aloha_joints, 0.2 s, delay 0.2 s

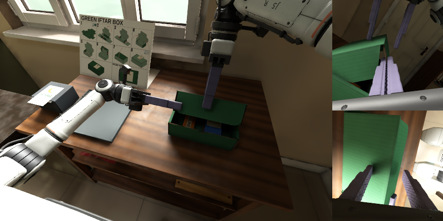R joints 103 -6 -101 38 -60 105 -45, 503 -2 173, -30 0 -95, -95 -1 30, 68. L joints 28 37 -26 86 130 -72 -38, 472 82 148, 0 -100 0, -73 0 69, 2. Torso joints 290. Base. Head 17 47. Camera 146 23 479, 65 20 -73, 29 -96 0
[0.488, 0.641, -0.447, 1.506, 2.275, -1.264, -0.655, 0.01, 1.797, -0.097, -1.764, 0.667, -1.047, 1.841, -0.794, 0.53, 0.290, 0.000, 0.000, 0.000, 0.294, 0.820]

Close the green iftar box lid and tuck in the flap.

[0.487, 0.702, -0.474, 1.586, 2.323, -1.207, -0.341, 0.19, 1.798, -0.096, -1.764, 0.671, -1.047, 1.841, -0.792, 0.53, 0.290, 0.000, 0.000, 0.000, 0.294, 0.820]
